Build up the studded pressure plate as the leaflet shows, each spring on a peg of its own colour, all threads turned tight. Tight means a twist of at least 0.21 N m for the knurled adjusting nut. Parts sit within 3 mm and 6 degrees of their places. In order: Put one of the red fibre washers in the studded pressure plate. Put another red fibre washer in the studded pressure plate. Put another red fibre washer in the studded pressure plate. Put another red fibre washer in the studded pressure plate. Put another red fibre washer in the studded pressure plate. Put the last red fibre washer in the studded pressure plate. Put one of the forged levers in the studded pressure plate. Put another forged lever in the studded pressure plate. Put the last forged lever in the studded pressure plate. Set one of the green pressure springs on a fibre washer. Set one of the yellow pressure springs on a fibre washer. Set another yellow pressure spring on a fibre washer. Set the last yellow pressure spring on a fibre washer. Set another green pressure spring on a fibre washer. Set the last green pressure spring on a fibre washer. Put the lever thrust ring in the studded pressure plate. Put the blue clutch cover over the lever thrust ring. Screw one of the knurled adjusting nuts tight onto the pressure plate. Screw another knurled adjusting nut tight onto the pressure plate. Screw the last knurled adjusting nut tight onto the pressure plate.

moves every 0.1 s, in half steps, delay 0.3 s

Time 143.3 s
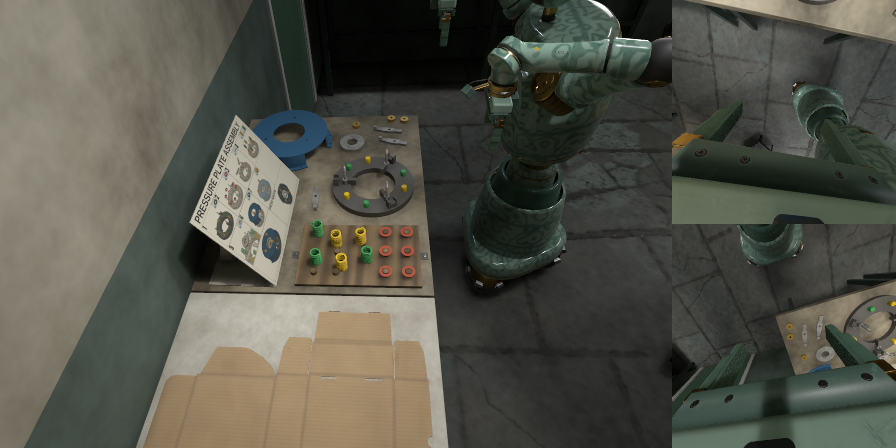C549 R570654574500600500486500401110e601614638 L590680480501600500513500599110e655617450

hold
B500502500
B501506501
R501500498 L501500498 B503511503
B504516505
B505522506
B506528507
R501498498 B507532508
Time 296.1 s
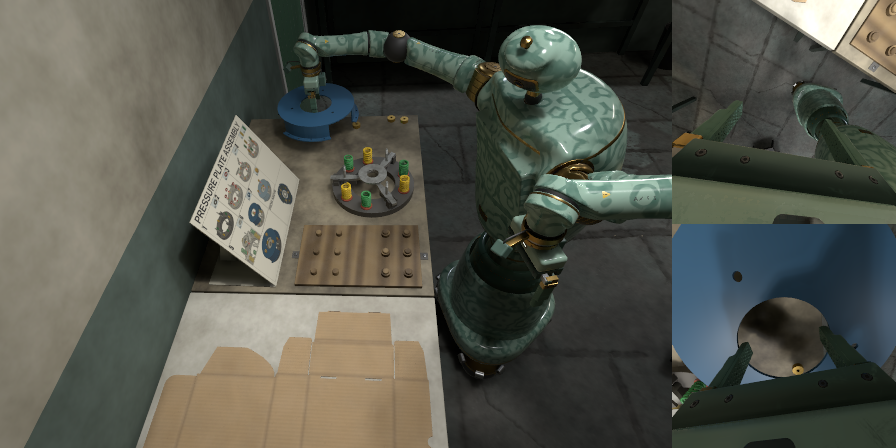C549 R465709577500600500505500600094e538658574 L579680366501600500483500599110e650618356

B497501497
hold
hold
R503496497
R505494498
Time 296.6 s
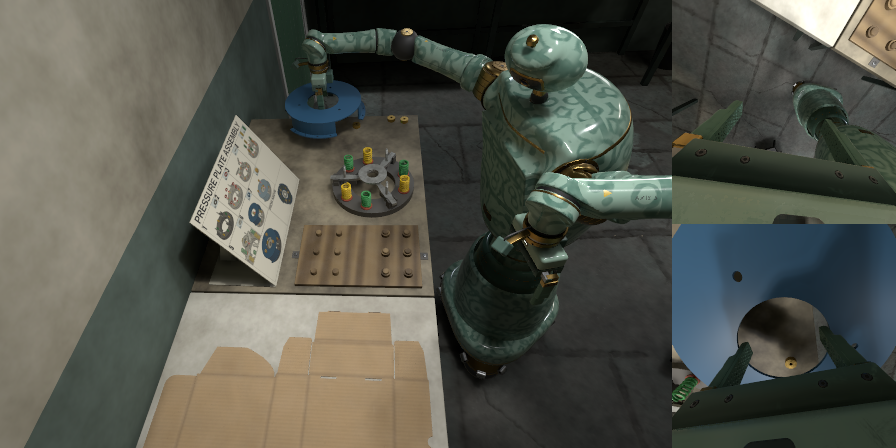C549 R469709580500600500506500600094e542658575 L579680366501600500485500599110e651618355

hold
hold
hold
R504474495
R505464493
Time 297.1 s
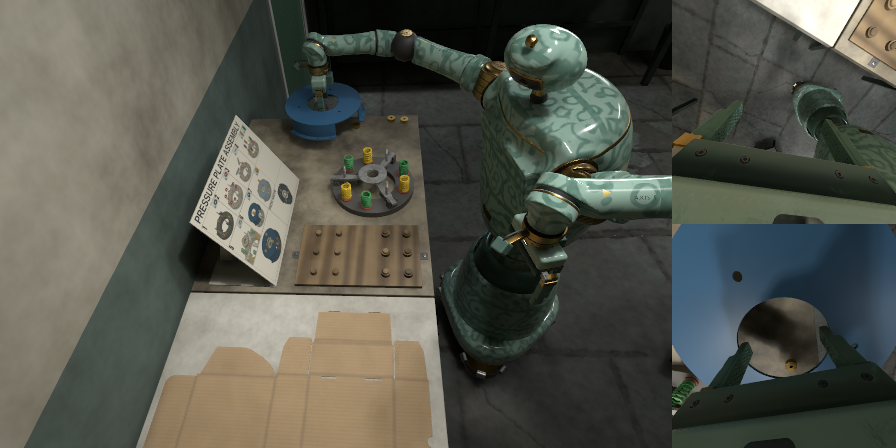C549 R469711580500600500506500600094e542659575 L579680367501600500485500599110e651618355

R512450483
R520442469
R527440451499502502500
R532444435499504502500
R537452424500506500500
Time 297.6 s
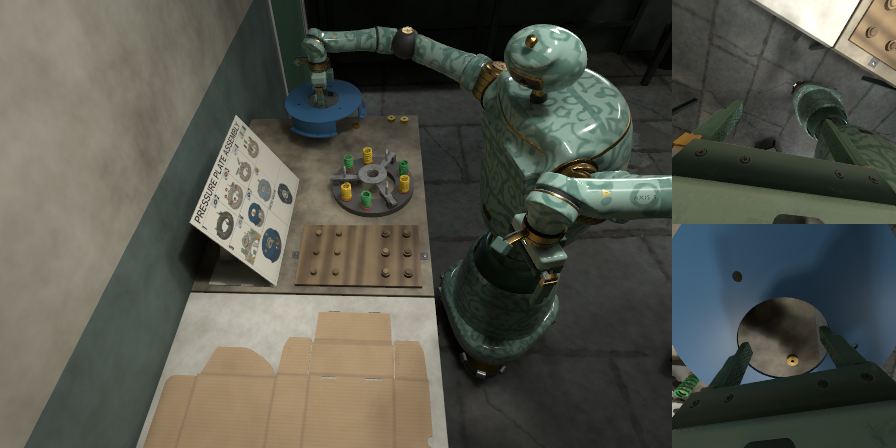C549 R471705576500600500506500600094e544656576 L579680367501600500485500599110e651617355

R540458421500508500500
R541464420497508501500
R541466420497508501500
R541470420498506499500
R542470418498504499500
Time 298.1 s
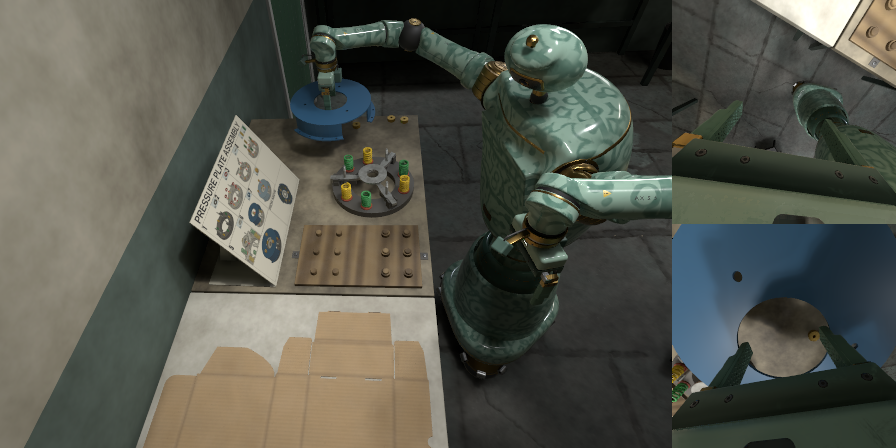C549 R479698557499600501514500599094e548653580 L579680366501600500485500599110e650617355

R542472418498504499500
R541474420500506500500
R543474420500506500500
R543474420498504499500
R541474420498504499500
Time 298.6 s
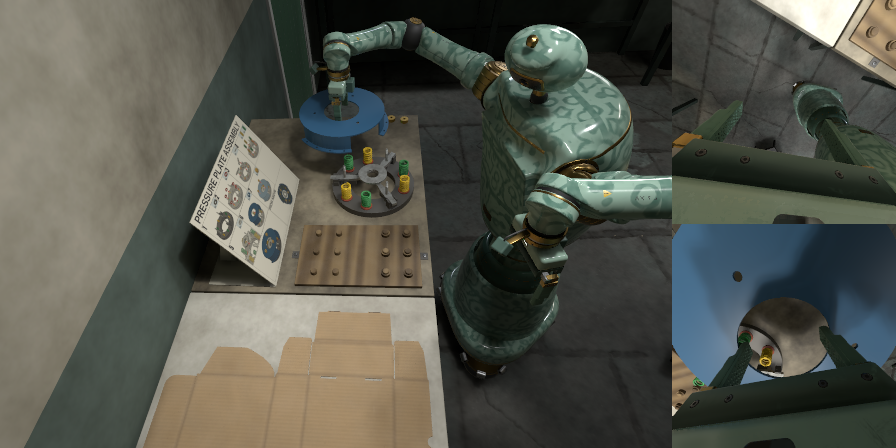C549 R489694536499600500522500597094e547652579 L579680366501600500485500599110e651617355

R541474420501504498500
R541476420501504498500
R541478420498506499500
R540482421498508499500
R539486423500508500500
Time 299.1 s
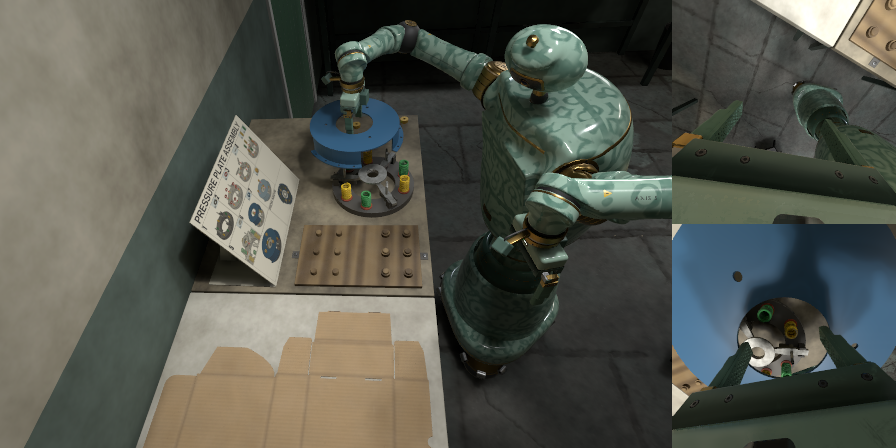C549 R499692514500600501529499596094e541651571 L579680366501600500485500599110e651617355

R537494429
R532500440
R524510460
R514518478
R508526492
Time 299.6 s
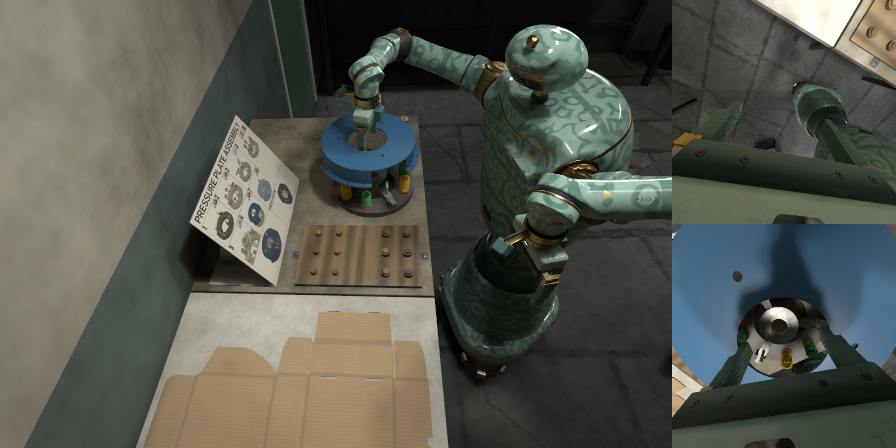C549 R508694494500600500536500593094e534653561 L579680366501600500485500599110e651617355

R505528498
R504530500500500500500
R503526499
R503516499
R504504502
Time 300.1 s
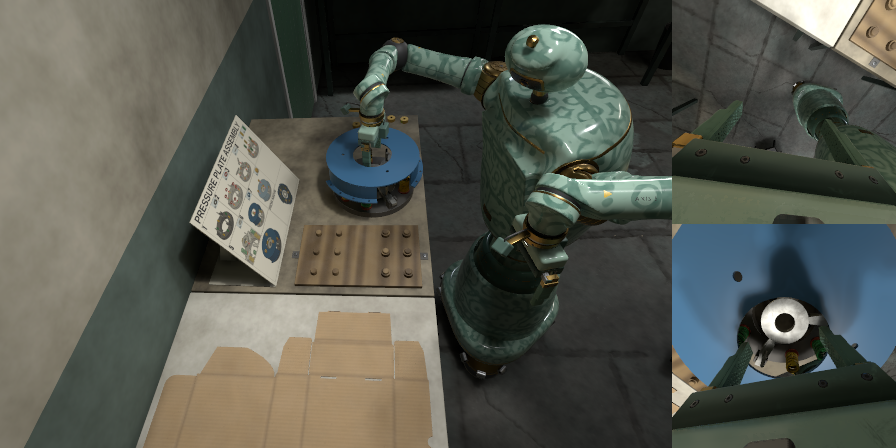C549 R510705491499600500535500594094e532660560 L579680366501600500485500599110e651618355

R504492502
R504486500
hold
hold
hold
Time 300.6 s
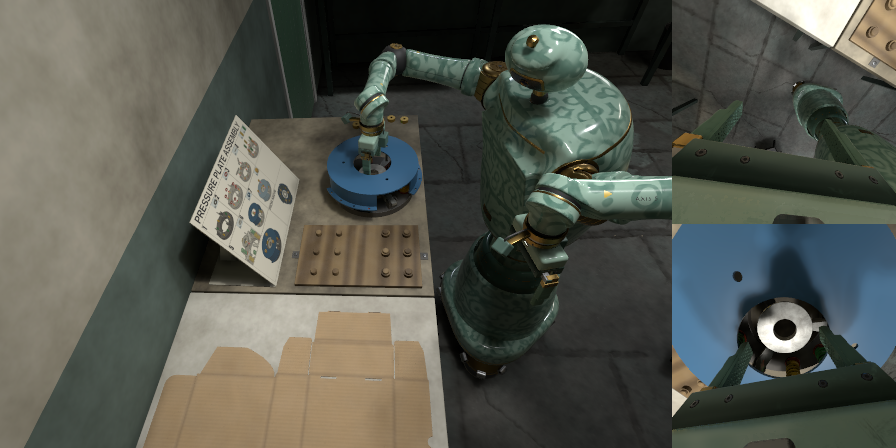C549 R509711491500600500535500594094e532663560 L579680366501600500485500599110e651618355

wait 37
R504484502
R503488503
R503490503498500499500
R503490503
R504490502
R504494500
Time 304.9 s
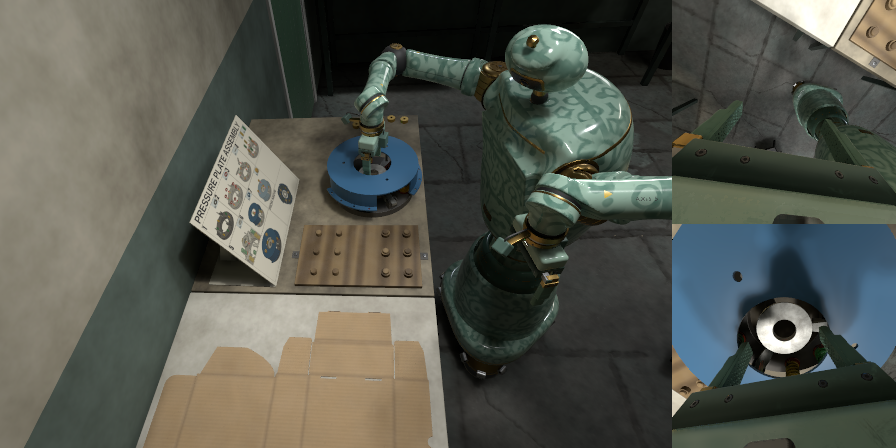C549 R509712492500600500535500594094e532663561 L579680366501600500485500599110e651618355

R503498499
R502502501
R504504502
R504508500
R503506497
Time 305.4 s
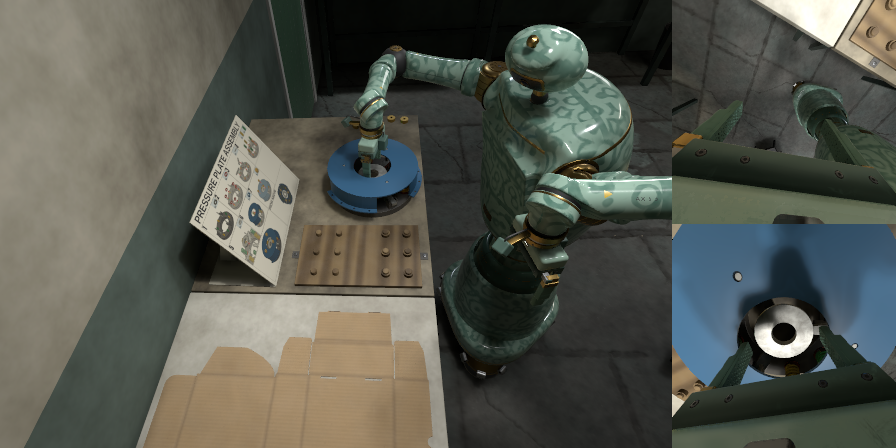C549 R509715492500600499535501594094e532665561 L579680366501600501485500599110e651618355

R503502497
hold
R503498499
hold
hold
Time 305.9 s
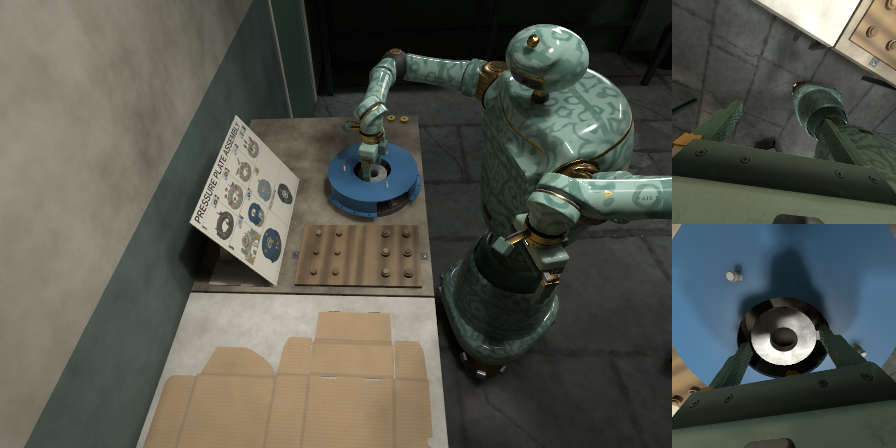C549 R509718492500600500535500594094e532667561 L579680366500600500485500599110e650617355

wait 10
R503498499500500500492
hold
hold
hold
hold
hold
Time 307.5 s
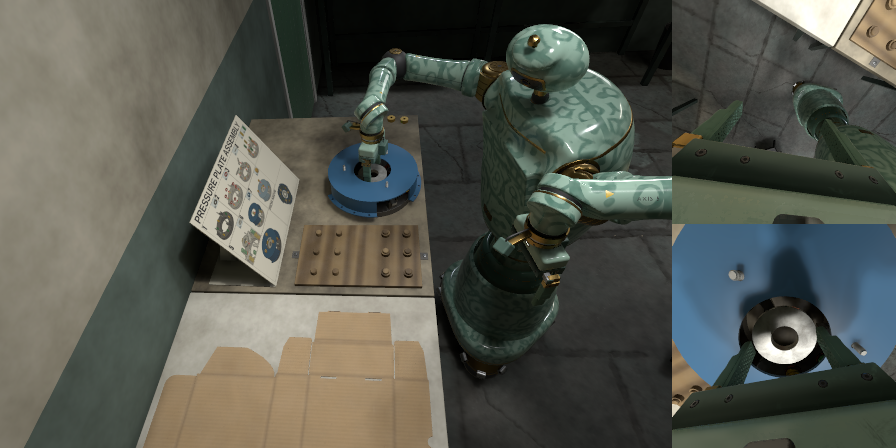C549 R509718491500600499535501594086e532667561 L580680366500600501485500599110e651617355

hold
hold
R502488501
R502474501
R505456509
R509444519500500500460
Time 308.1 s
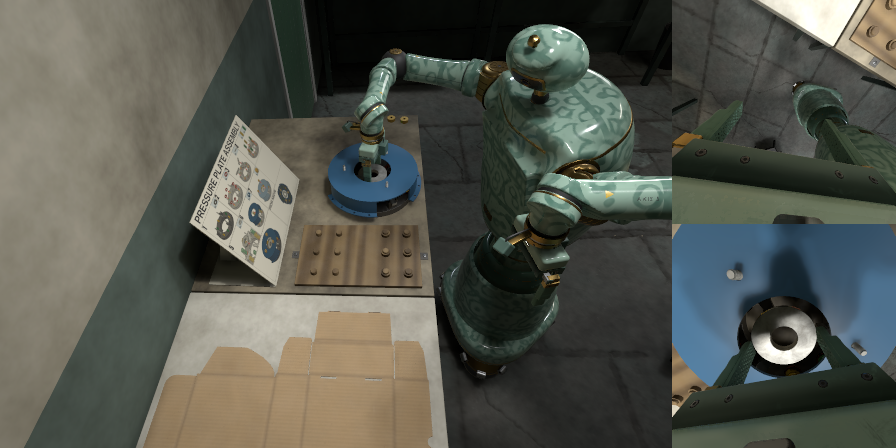C549 R510717492500600500535500594086e532667561 L580680366500600501485500599110e650618355

R519448543500496500500
R526462567502492501500
R534480584502484501500
R537494592500476500500
R538504594500476500500
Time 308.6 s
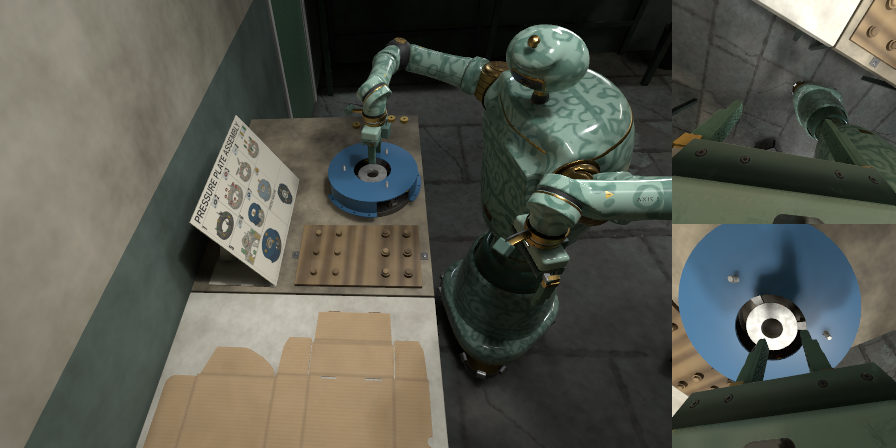C549 R513705501500600500532500595046e537660569 L580680366500600501485499599110e650618355

R538512594501478498500
R538516594503480499500
R538518594503480499500
R539518593501480498500
R537518592501482498500
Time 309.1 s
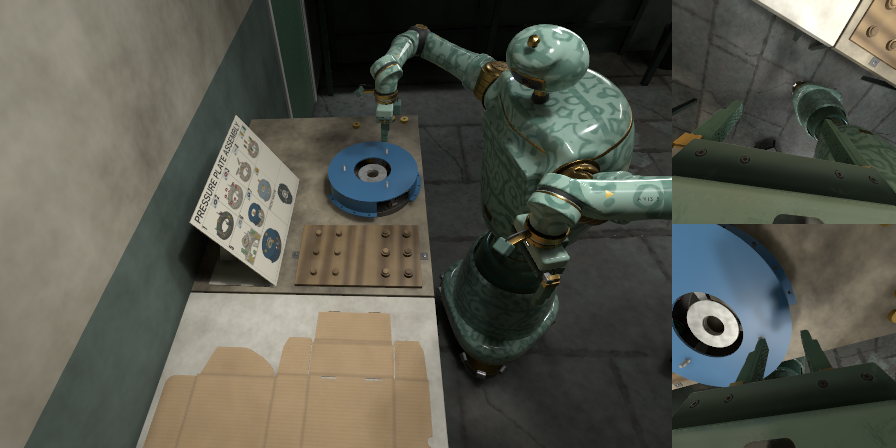C549 R523707526499600499512501599046e558662590 L580680366500600501485499599110e651618355

R536520594502482501500
R538520594502480501500
R539522593503478499500
R537526592503478499500
R535530591503478499500e593518507
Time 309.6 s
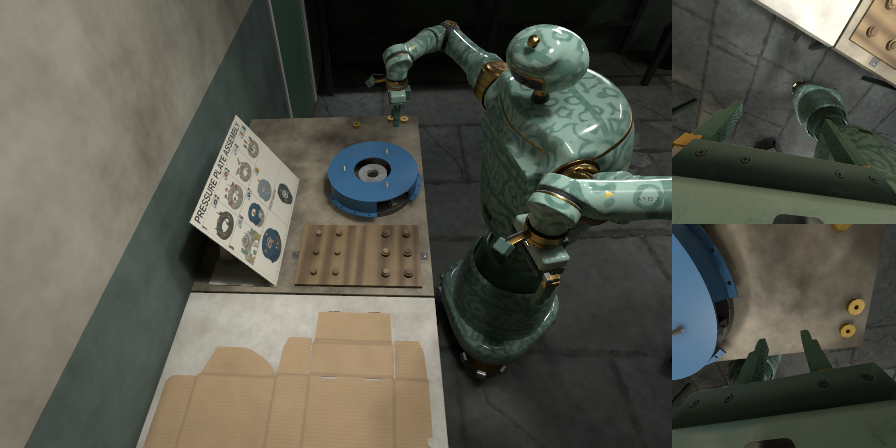C549 R534712552499600499493501600046e586668603 L580680366500600501485499599110e651618355

R533534586501482498500e584518501
R526540567500490500500
R519544547
R511538526
R503528508
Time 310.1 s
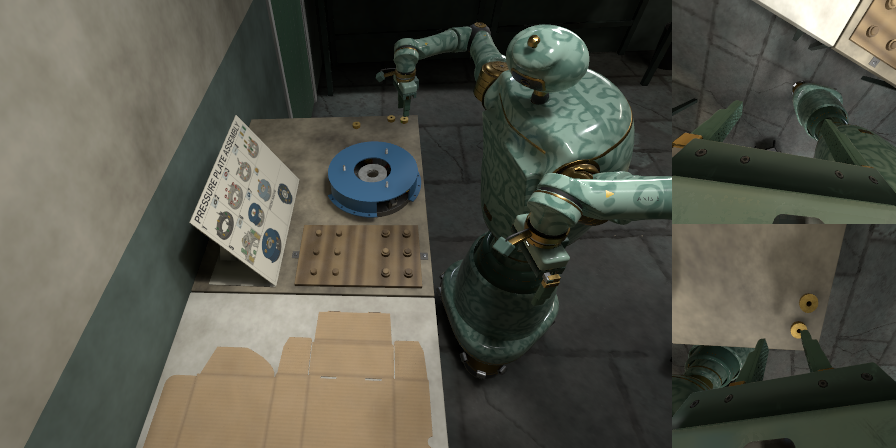C549 R543721575500600499476501597046e609672604 L580680366500600501485500599110e651618355

R500514500
hold
R500500500
hold
hold
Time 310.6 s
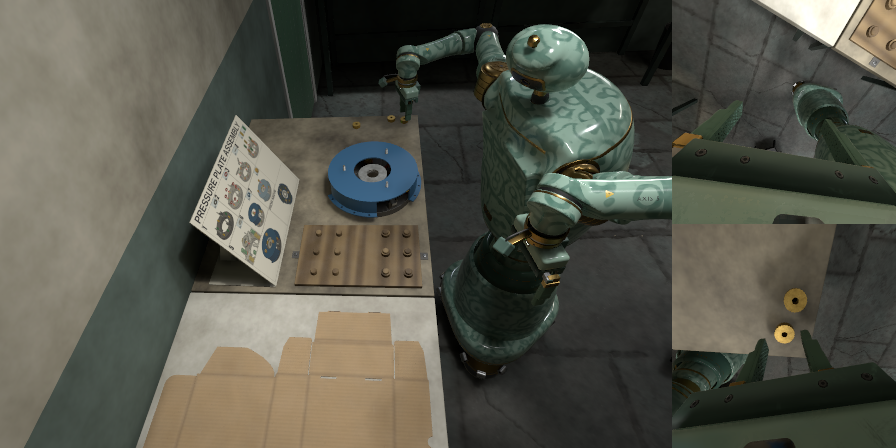C549 R544728578500600500476500597046e612673604 L580680366500600501485500599110e651618355

hold
R500504500
R500510500
R498520499500498500500
R497526501
R499520502
R500512500500500500460
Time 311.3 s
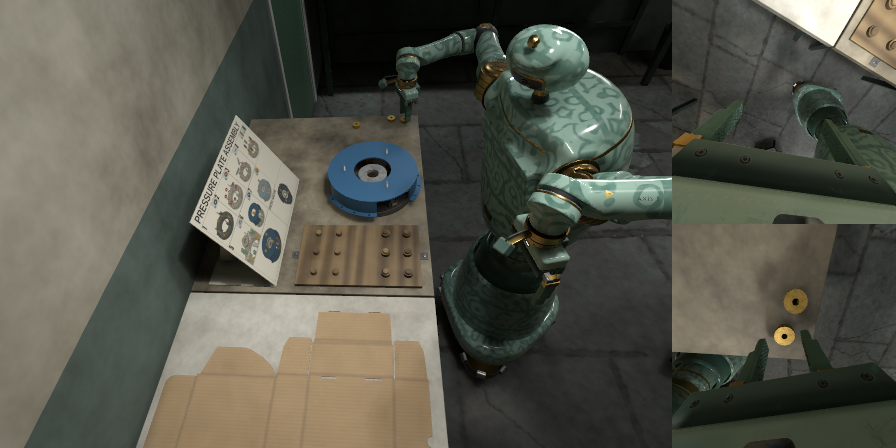C549 R544731578500600500476500597046e612673604 L580680366500600501485500599110e651618355

R500506500500500500460
R500502500500500500467
hold
R502500501
R500490500
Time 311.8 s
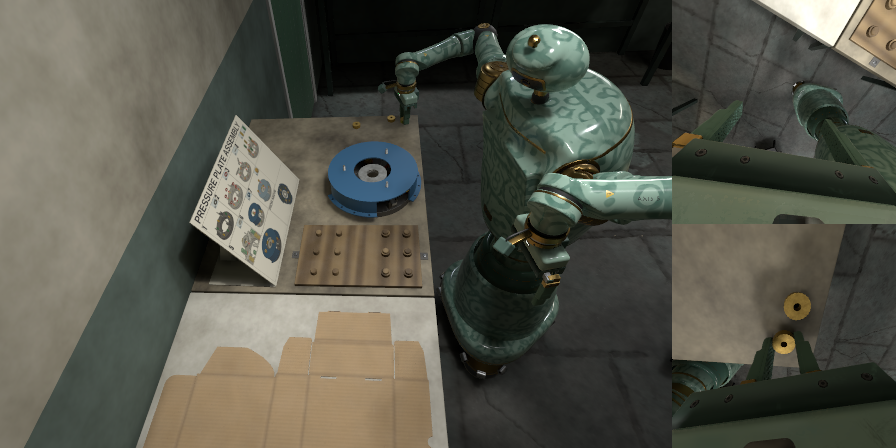C549 R544734578500600500475500597029e611673604 L580680366500600501485500599110e651618355

R497476497e496504500
R488460482e482502501
R477452468500494500500e462494503
R466454453500468500500e442490504
R457460443500442500500
R450464433500434500500
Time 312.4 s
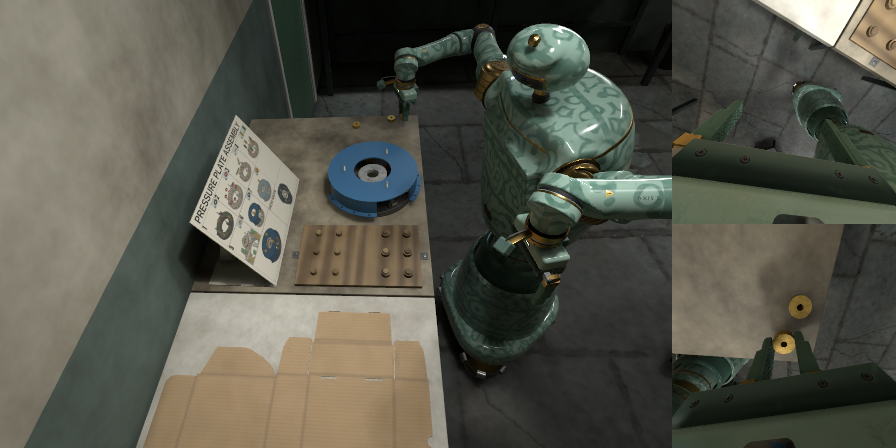C549 R541726575500600500474500596029e607672604 L580680366500600500485500599110e650617355

R446468423500432500500
R446468416500432500500
R452468412500432500500
R463466408500432500500
R473466406497430501500
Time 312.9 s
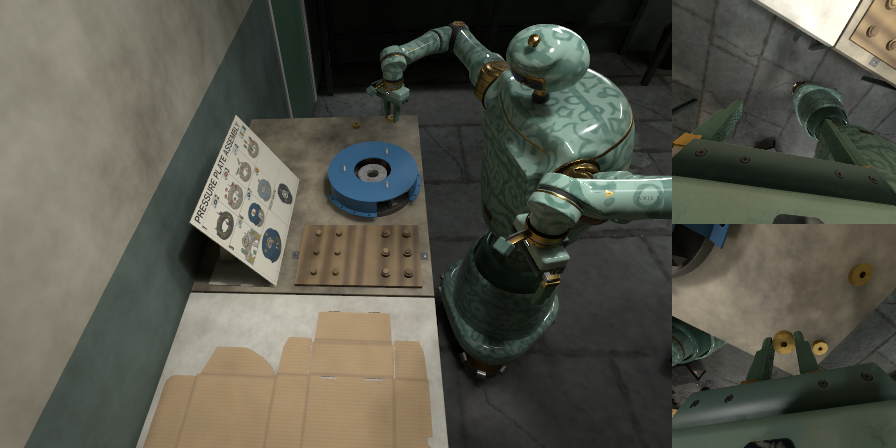C549 R527716555500600501423500564029e582668602 L580680366500600500485500599110e651617355

R484466404497428501500
R495466404500426500500e426470453
R502470409500426500500e434466450
R506476420498430499500
R506484440498442499500
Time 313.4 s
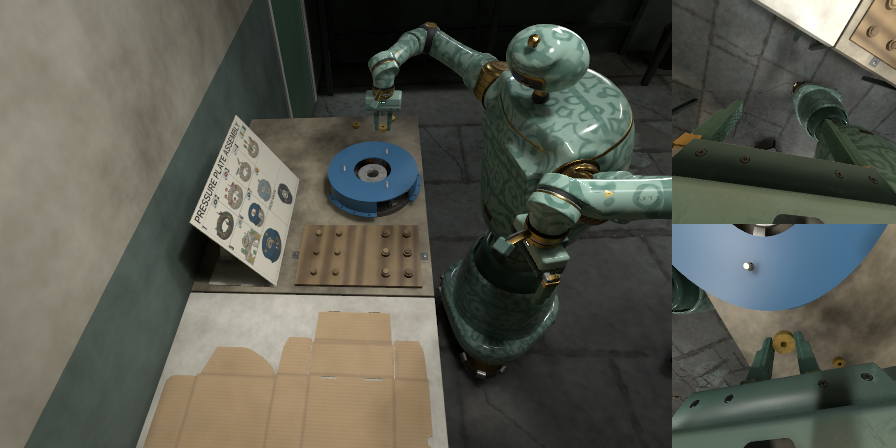C549 R520707529500600501400500501029e558661590 L580680366500600500485500599110e650617355

R505492458498458499500
R504504465498478499500
R504512469500492500500
R503520482
R502522494
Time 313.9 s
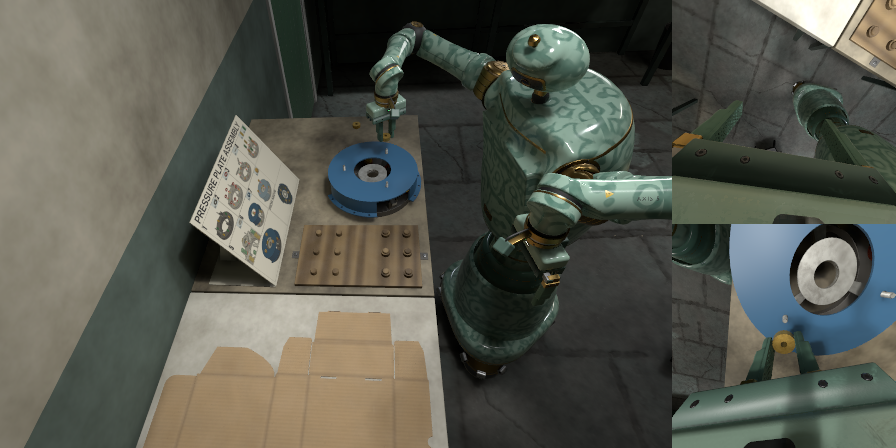C549 R521704513500600500411500455029e547657580 L580680366500600500485500599110e650617355

R502514501
hold
hold
hold
hold
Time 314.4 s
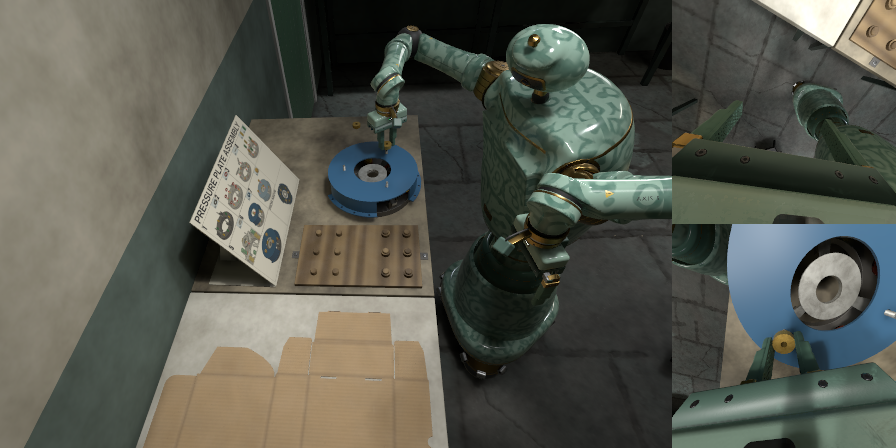C549 R522708510500600500411500454029e545658579 L580680366500600501485500599110e651617355

R500502500
R499504502
R499506502
R500508500
R500512500
R500516500
R500514500
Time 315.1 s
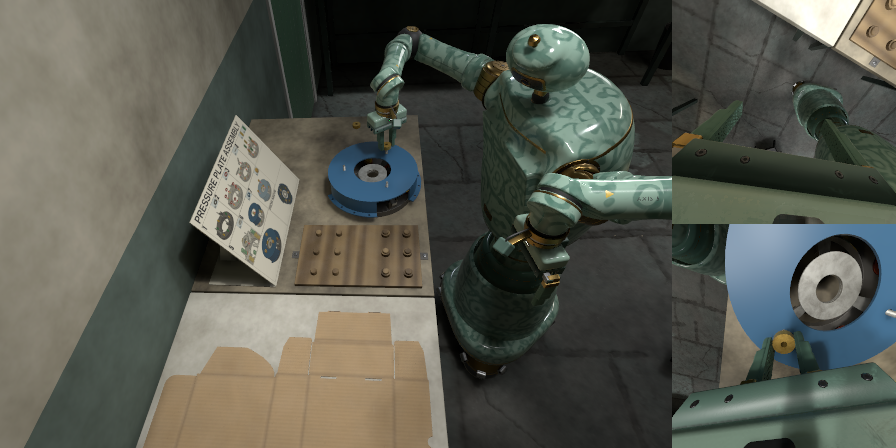C549 R521709510500600500411500454029e545659579 L580680366500600501485500599110e651617355

R500512500
hold
R500506500500504500500
R500506500500528500500
R500506500499556502500
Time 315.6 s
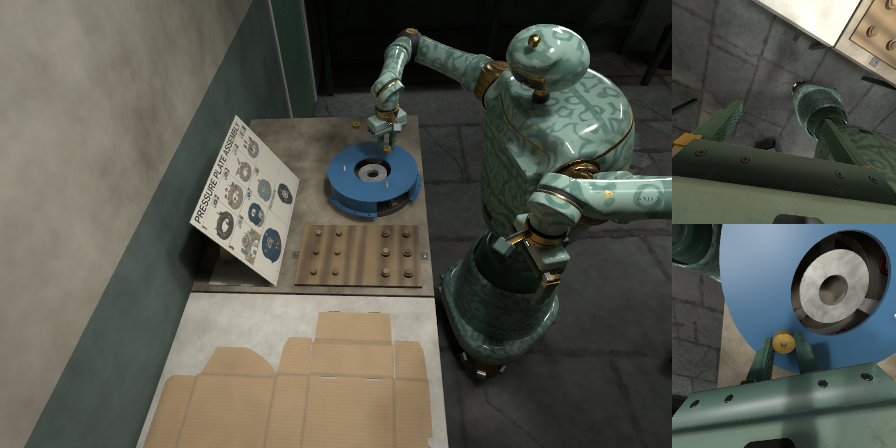C549 R522712510500600500411500454029e545660579 L580680366500600500485500599110e651617355

R499506502499582502500
R499506502498602499500
R499506502498610499500
R497504501500610500500
R497504501500610500500
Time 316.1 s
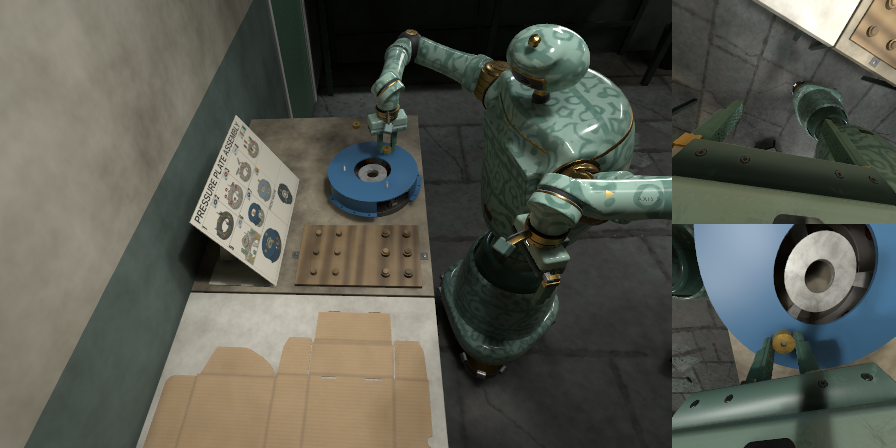C549 R522712510500600500400500501028e545663579 L580680366500600501485499599110e650617355

R497504501499610502500
R497504501499612502500
R497504501500612500500
R497504501500612500500
R497504501500610500500
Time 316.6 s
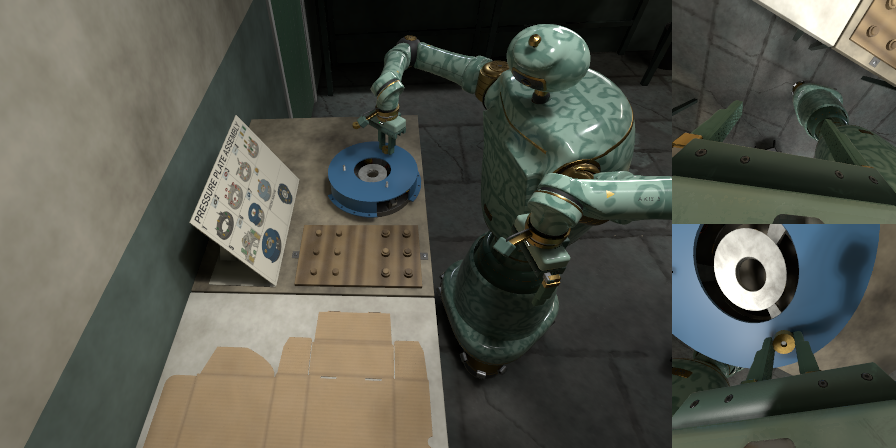C549 R522712510500600500450500587028e544668579 L580680366500600501485499599110e651617355

R499504502500610500500
R499504502500612500500
R499504502500612500500
R499504502500610500500
R499504502500610500500
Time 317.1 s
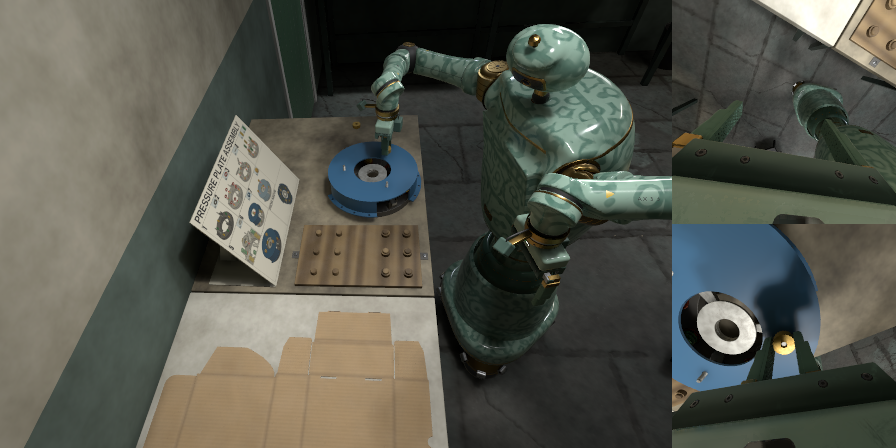C549 R522713510500600500550500587028e544673578 L580680366500600501485500599110e651617355

R499504502499612502500
R497504501497612501500e501514498
R497504501497608501500
R497504501500592500500
R497504501500572500500
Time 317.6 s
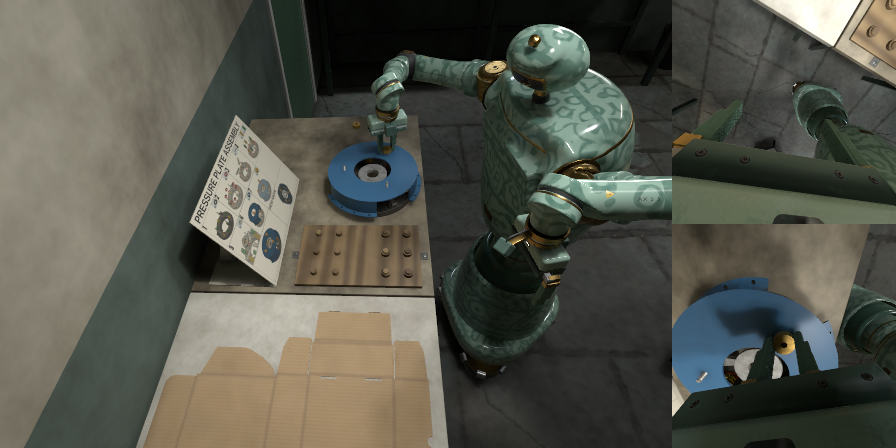C549 R522713510500600500600500500028e543678577 L580680366500600501485499599110e650617355

R497504501500540500500
R497504501500514500500
hold
hold
R497504501499500502511
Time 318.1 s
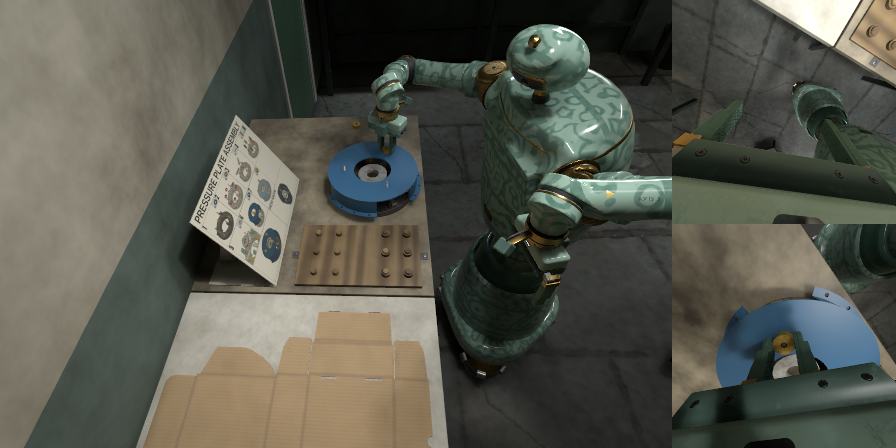C549 R522713510500600500581500441028e543681576 L580680366500600501485500599110e651617355

hold
hold
hold
R502496501500482500500
R502496501501450498500
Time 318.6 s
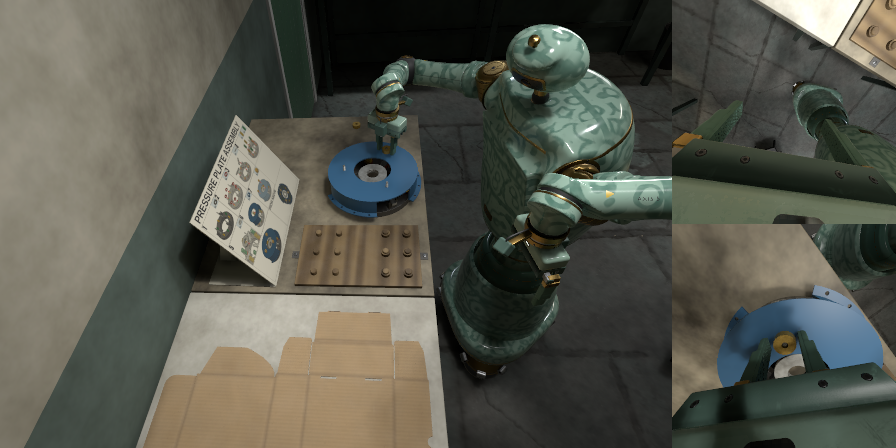C549 R521713510499600500580500441038e543682576 L580680366500600501485500599110e651618355

R502496501501420498500
R502498501500400500500
R502498501500388500500
R501498498500384500500
R500500500500384500500
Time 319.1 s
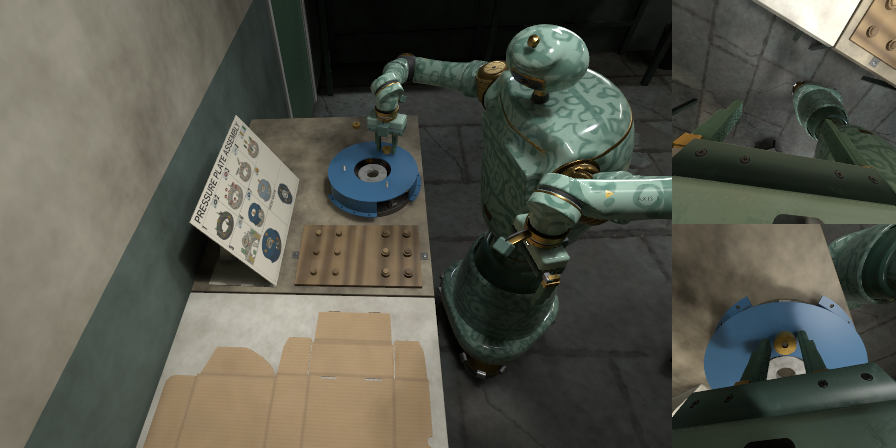C549 R522713511500600500598500482038e543677577 L580680366500600500485500599110e651617355

R500500500502384501500
R502498501500384500500
R502498501500384500500
R500500500500384500500
R500500500500384500500
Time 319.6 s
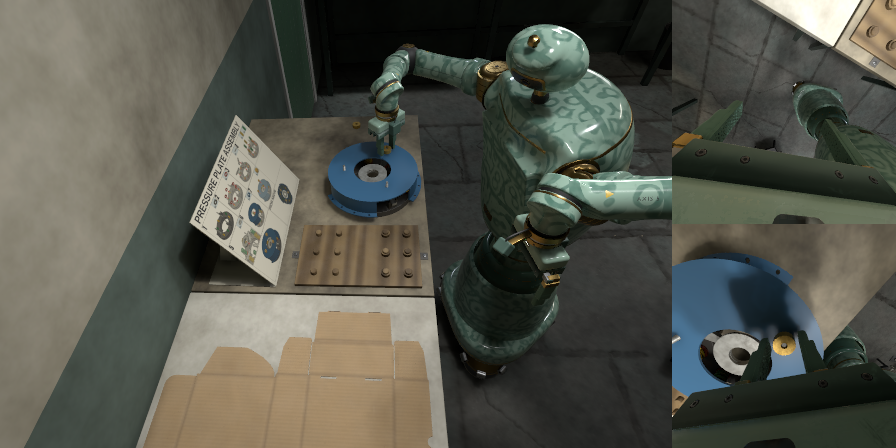C549 R522713510500600501560500580039e544671578 L580680366500600500485500599110e651617355

R500498500500384500500
R502498501500384500500
R502500501500384500500
R501500498500384500500
R500498500500384500500
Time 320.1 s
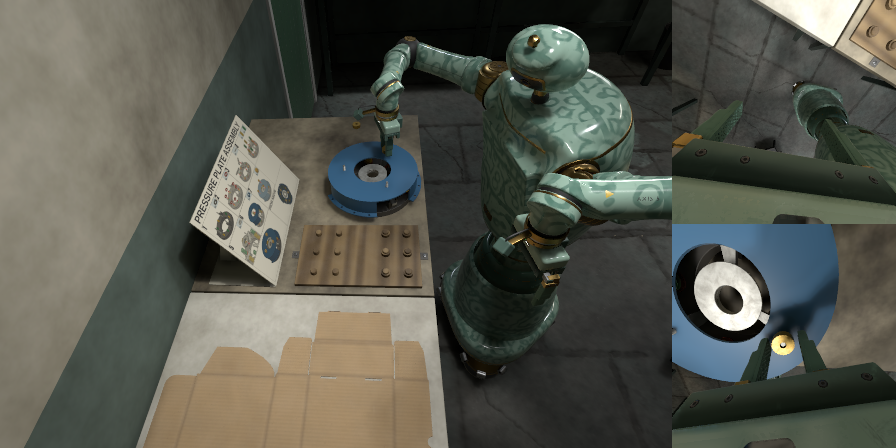C549 R521713510500600500456500590039e545665579 L580680366500600501485500599110e651617355

R500498500500384500500
R502500501500384500500
R502500501501382498500
R500498500501382498500
R500498500500384500500
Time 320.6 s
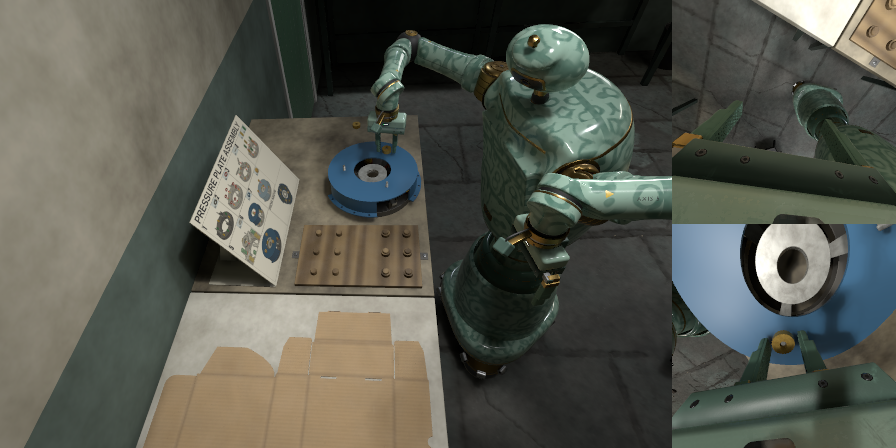C549 R522713510500600500400500500039e545661579 L580680366500600501485500599110e651617355

R500500500500384500500
R502500501500384500500
R500498500500392500500
R502498501500408500500
R501500498500436500500
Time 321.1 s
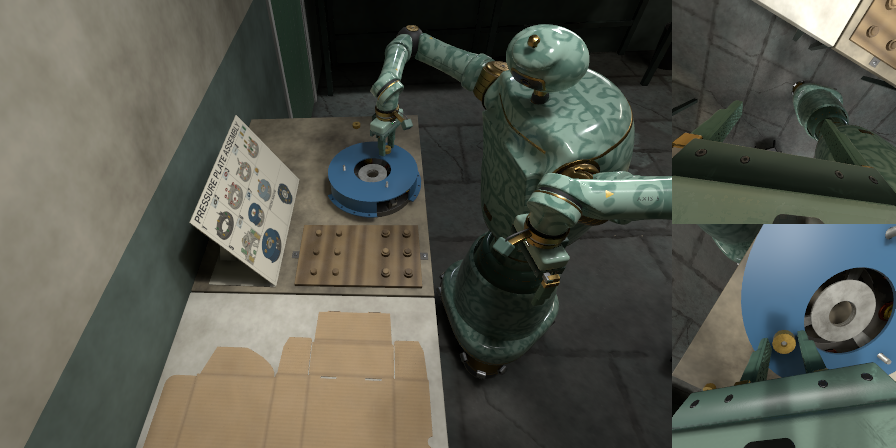C549 R521713510500600500456500410039e546657579 L580680366500600501485500599110e651617355

R500500500500472500500
hold
R502498501500500500500
hold
R500500500500500500462
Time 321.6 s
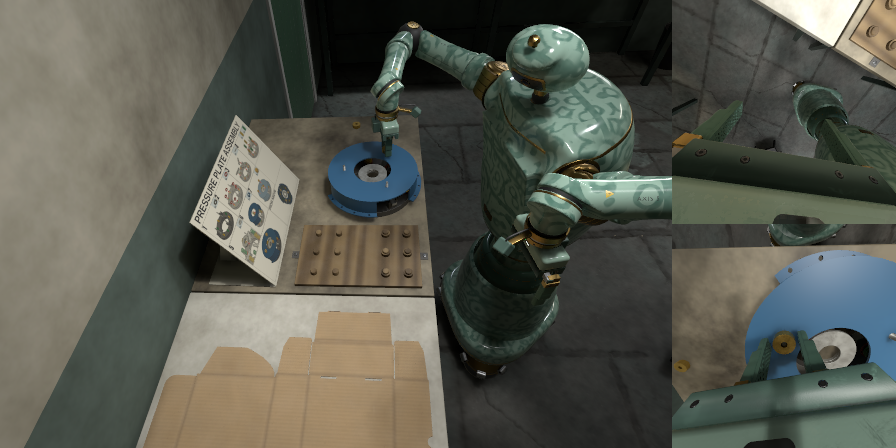C549 R521713510500600500515500401038e546656579 L580680366500600501485500599110e651617355

R500500500
hold
hold
R502500501500518500500
R502500501500548500500
R502500501500576500500
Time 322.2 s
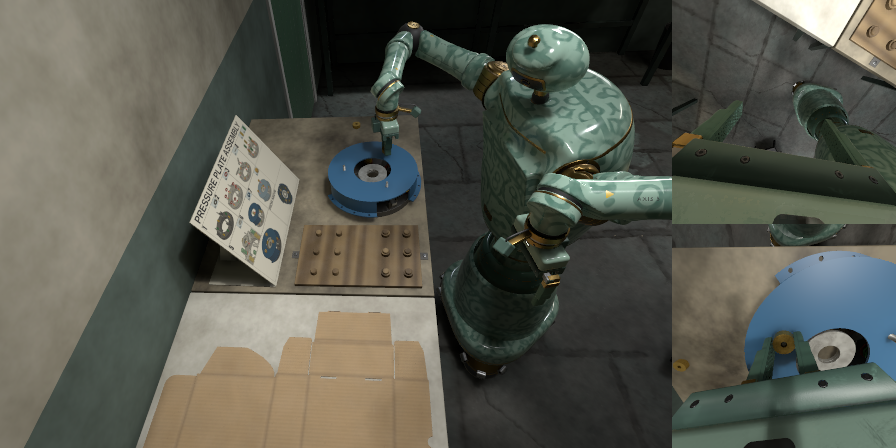C549 R522713510500600500515500401027e546655579 L580680366500600501485500599110e651617355

R502500501500600500500
R502500501500612500500
R502500501500616500500
R502500501500616500500e498508499
R500500500500616500500
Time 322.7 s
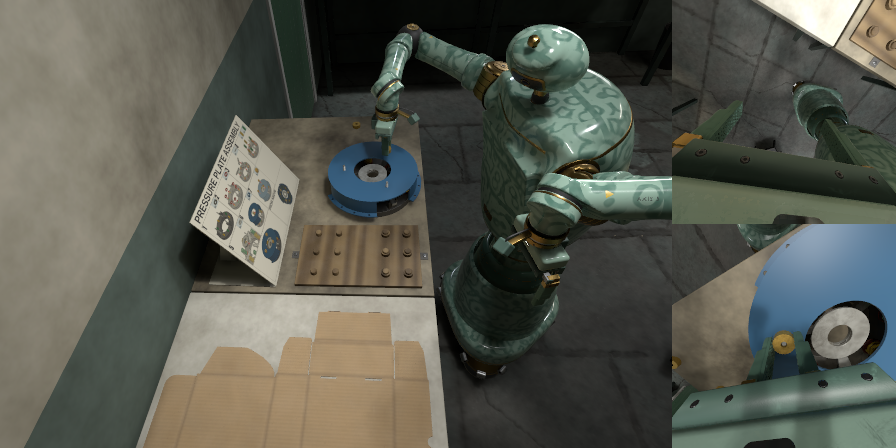C549 R522713510500600500452500412027e545658579 L580680366500600501485500599110e651617355

R500500500500616500500
R500500500500618500500
R500500500500618500500
R499500502499616502500
R499500502499616502500
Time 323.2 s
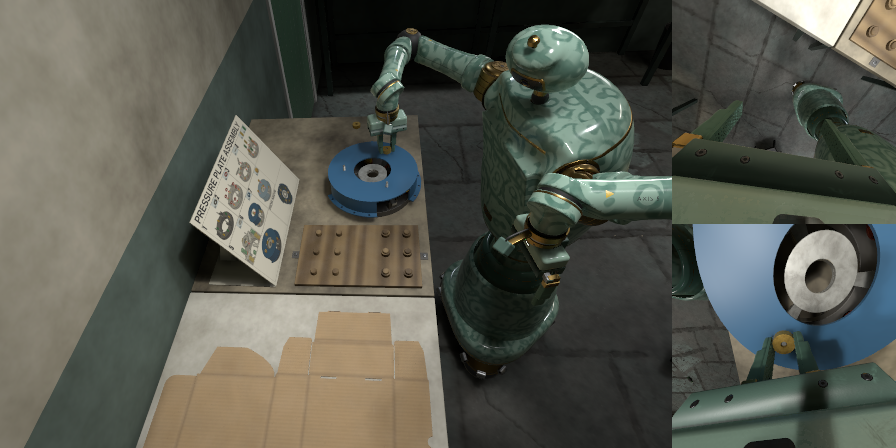C549 R522713510500600500400500504027e545662579 L580680366500600501485500599110e651618356

R499500502500616500500
R499500502500616500500
R499500502501616503500
R499500502502618501500
R499500502500618500500
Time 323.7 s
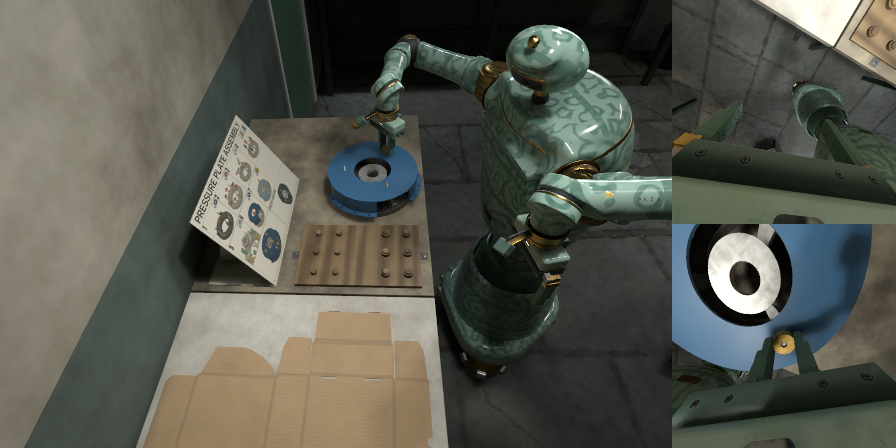C549 R522713510500600500459500591027e544667579 L580680366500600501485500599110e651618356

R499500502499616502500
R499500502500616500500
R499500502500616500500
R499500502499616502500
R499500502500618500500
